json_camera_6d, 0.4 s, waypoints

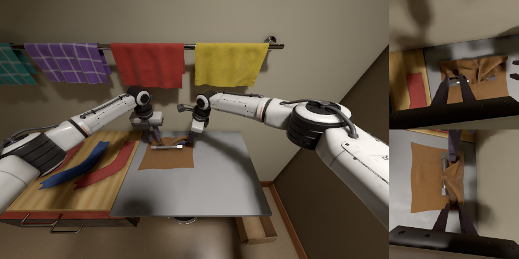R -21 40 668, -25 57 78, 14 -78 61, 29. L -205 47 667, 0 66 75, 100 -1 1, 29. Base. Head 0 42. Camera 1301, 0 -74 -67
{"right": {"position": [-0.021, 0.040, 0.668], "rotation": [-0.959, -0.261, -0.115, 0.140, -0.781, 0.609], "gripper": 0.029}, "left": {"position": [-0.205, 0.047, 0.667], "rotation": [-0.014, -0.754, 0.657, 1.000, -0.010, 0.010], "gripper": 0.029}, "base": [0.000, 0.000, 0.000], "head": [0.002, 0.733]}

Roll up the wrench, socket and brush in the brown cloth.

{"right": {"position": [-0.023, 0.042, 0.672], "rotation": [-0.969, -0.148, -0.200, -0.004, -0.795, 0.607], "gripper": 0.026}, "left": {"position": [-0.202, 0.050, 0.671], "rotation": [-0.014, -0.744, 0.668, 1.000, -0.009, 0.011], "gripper": 0.026}, "base": [0.000, 0.000, 0.000], "head": [0.001, 0.733]}
